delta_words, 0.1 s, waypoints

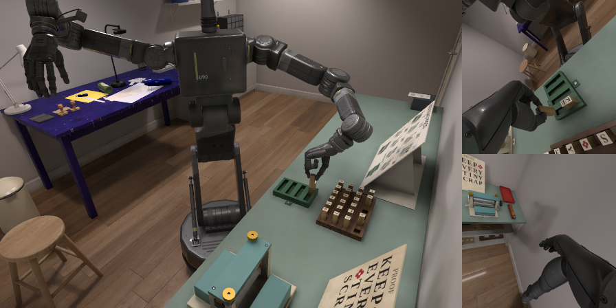R -500 242 797, 0 100 0, 13 0 -99, 96, tips 15 -12 123, 21 106 124, 4 106 125, -13 107 122, -28 104 102. L 271 600 821, -12 97 -22, 87 -1 -50, 3, tips 15 -35 124, 16 -61 125, 7 -45 63, -10 -43 56, -22 -42 50. Base. Camera 722, -2 52 85, 100 3 0

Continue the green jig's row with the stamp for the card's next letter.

R right 0 tipaway 0 L left 1 down 40 away 15 cw 4 close 2t501489496i502511496m500500501r500501502l500500500 B500500499
